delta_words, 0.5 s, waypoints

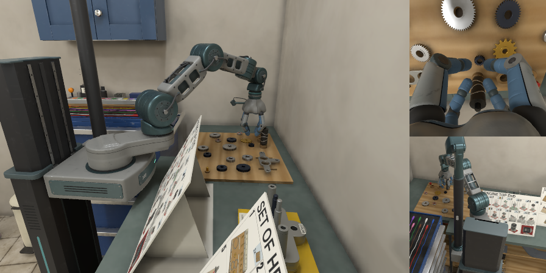R 225 398 1110, 0 100 0, 81 1 59, 37, tips 0 -28 157, 28 0 157, 0 28 157, -28 0 157. Base. Camera 1292, 0 36 93, 100 0 0

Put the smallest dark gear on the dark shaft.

R down 65 away 5 tipaway 0 open 1t500500500i500500500m500500500r500500500 B500500500
